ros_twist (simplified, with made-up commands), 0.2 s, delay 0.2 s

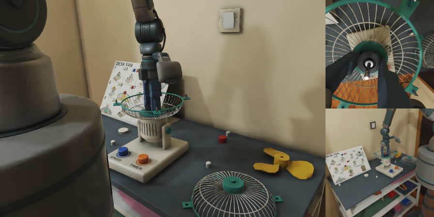R 455 213 186, -3 -8 -100, -19 -98 8, 49. Base. Camera 12 -460 464, 54 77 -33, 81 -59 -4

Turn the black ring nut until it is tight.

twist: {linear: {x: -0.031, y: 0.037, z: -0.004}, angular: {x: -0.01, y: -0.01, z: -2.10}}
gripper: {position: 0.039}
cmd_vel: {linear: {x: 0.000, y: 0.000}, angular: {z: 0.00}}
